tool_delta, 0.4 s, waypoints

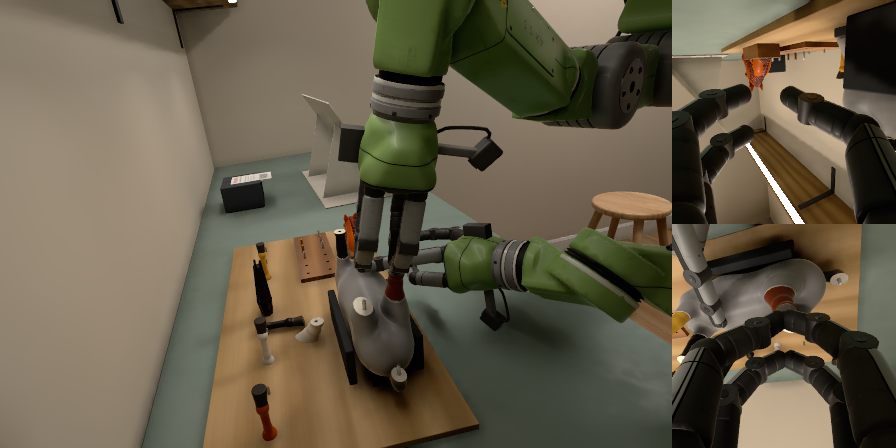R 22 196 367, -21 97 10, -5 10 -99, 0, tips 18 -4 145, 18 5 145, -18 5 145, -18 -5 145. L 79 280 526, -64 22 74, -77 -7 -64, 21, tips 18 4 145, 18 -33 147, -18 -33 146, -18 107 125. Base. Camera 359, -5 38 92, 99 12 0

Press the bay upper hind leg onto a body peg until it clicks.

R502500511500500500500t500515490i500477486m500476486r500523485 L512497500502501492501t500500500i500500500m500500500r500500500 B500500500
